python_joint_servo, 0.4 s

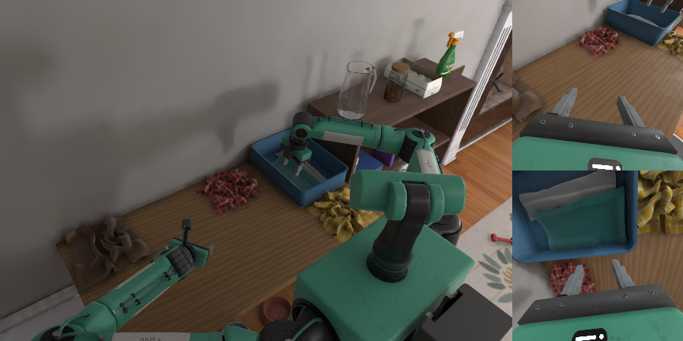R joints 83 52 -82 96 80 -87 -46, 647 -317 155, 14 0 -99, -99 2 -14, 54. L joints 98 57 -119 124 41 -22 40, 563 142 137, 52 -61 -60, -81 -57 -12, 77. Torso joints 656. Base. Camera -157 535 1158, 57 -49 -66, -62 -78 4
right.servo_j([1.448, 0.911, -1.432, 1.668, 1.401, -1.513, -0.799])
right.gripper.move(0.054)
left.servo_j([1.716, 1.002, -2.085, 2.163, 0.714, -0.382, 0.692])
left.gripper.move(0.077)
torso.move(0.656)
base.move(0.000, 0.000, 0.000)

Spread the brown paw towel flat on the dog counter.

right.servo_j([1.472, 0.779, -1.457, 1.631, 1.420, -1.547, -0.714])
right.gripper.move(0.050)
left.servo_j([1.994, 0.878, -2.338, 2.043, 1.289, -0.390, 0.154])
left.gripper.move(0.065)
